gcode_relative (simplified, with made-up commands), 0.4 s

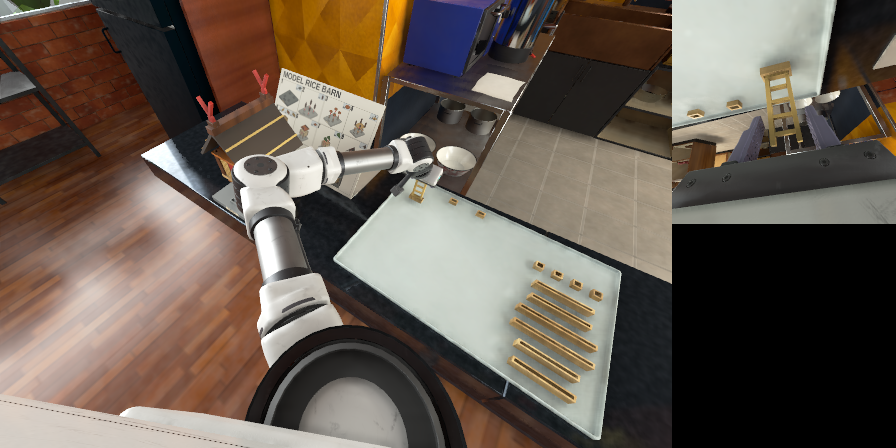R 885 -171 93, 53 -31 -79, 50 86 0, 56. Base. Head 8 52. Camera 244 10 650, 61 9 -79, 14 -99 0

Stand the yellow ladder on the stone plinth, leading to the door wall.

G91 G1 X0.1 Y-0.4 Z-0.4 A0.0 B0.0 C0.0 S16.0
